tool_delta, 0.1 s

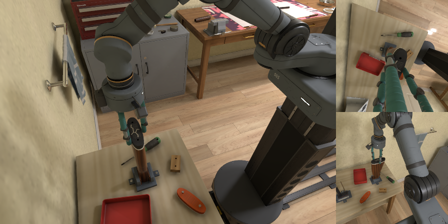R -115 508 412, 1 100 1, 19 -1 98, 58. Base. Camera 777, 0 71 70, 100 0 0

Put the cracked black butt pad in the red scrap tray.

R500499492500500500496 B500500500
